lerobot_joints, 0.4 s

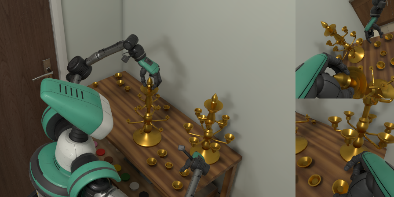R joints 90 64 -75 107 104 -50 17, 534 -122 78, -22 45 -86, 88 48 3, 38, tips 15 11 125, 15 83 125, 6 44 74, -10 40 66, -21 39 60. L joints 131 58 -75 97 112 -88 0, 489 187 334, 0 1 -100, -67 74 0, 27, tips 17 -26 124, 24 -68 125, 6 -68 125, -10 -40 60, -22 -40 55. Torso joints 157. Base. Camera -165 -1066 1336, 36 71 -61, 90 -43 4
{"right_j1.pos": 89.8, "right_j2.pos": 63.6, "right_j3.pos": -74.9, "right_j4.pos": 107.0, "right_j5.pos": 103.6, "right_j6.pos": -49.7, "right_j7.pos": 17.1, "right_grip.pos": 39, "right_thumb_x.pos": 15.2, "right_thumb_y.pos": 10.6, "right_thumb_z.pos": 124.6, "right_index_x.pos": 15.1, "right_index_y.pos": 82.9, "right_index_z.pos": 125.4, "right_middle_x.pos": 6.1, "right_middle_y.pos": 43.5, "right_middle_z.pos": 74.2, "right_ring_x.pos": -9.8, "right_ring_y.pos": 40.4, "right_ring_z.pos": 66.4, "right_little_x.pos": -21.3, "right_little_y.pos": 39.2, "right_little_z.pos": 59.7, "left_j1.pos": 131.1, "left_j2.pos": 57.8, "left_j3.pos": -75.0, "left_j4.pos": 97.3, "left_j5.pos": 111.9, "left_j6.pos": -87.8, "left_j7.pos": 0.5, "left_grip.pos": 29, "left_thumb_x.pos": 16.6, "left_thumb_y.pos": -25.6, "left_thumb_z.pos": 124.4, "left_index_x.pos": 23.6, "left_index_y.pos": -68.2, "left_index_z.pos": 125.3, "left_middle_x.pos": 5.8, "left_middle_y.pos": -67.8, "left_middle_z.pos": 124.8, "left_ring_x.pos": -9.8, "left_ring_y.pos": -40.5, "left_ring_z.pos": 60.2, "left_little_x.pos": -21.6, "left_little_y.pos": -40.2, "left_little_z.pos": 54.5, "t1.pos": 157.4, "forward.pos": 0.0, "left.pos": 0.0, "turn_left.pos": 0.0}

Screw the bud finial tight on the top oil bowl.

{"right_j1.pos": 89.8, "right_j2.pos": 63.6, "right_j3.pos": -74.9, "right_j4.pos": 106.9, "right_j5.pos": 103.6, "right_j6.pos": -49.7, "right_j7.pos": 17.0, "right_grip.pos": 39, "right_thumb_x.pos": 15.2, "right_thumb_y.pos": 10.5, "right_thumb_z.pos": 124.6, "right_index_x.pos": 15.2, "right_index_y.pos": 82.9, "right_index_z.pos": 125.4, "right_middle_x.pos": 6.1, "right_middle_y.pos": 43.5, "right_middle_z.pos": 74.3, "right_ring_x.pos": -9.8, "right_ring_y.pos": 40.5, "right_ring_z.pos": 66.4, "right_little_x.pos": -20.9, "right_little_y.pos": 38.5, "right_little_z.pos": 59.6, "left_j1.pos": 141.5, "left_j2.pos": 53.6, "left_j3.pos": -83.6, "left_j4.pos": 107.0, "left_j5.pos": 91.1, "left_j6.pos": -98.4, "left_j7.pos": 56.4, "left_grip.pos": 21, "left_thumb_x.pos": 15.0, "left_thumb_y.pos": -29.9, "left_thumb_z.pos": 124.4, "left_index_x.pos": 23.6, "left_index_y.pos": -63.2, "left_index_z.pos": 125.2, "left_middle_x.pos": 5.8, "left_middle_y.pos": -64.1, "left_middle_z.pos": 124.8, "left_ring_x.pos": -9.7, "left_ring_y.pos": -40.4, "left_ring_z.pos": 66.0, "left_little_x.pos": -21.6, "left_little_y.pos": -39.2, "left_little_z.pos": 58.6, "t1.pos": 157.4, "forward.pos": 0.0, "left.pos": -0.1, "turn_left.pos": 0.0}
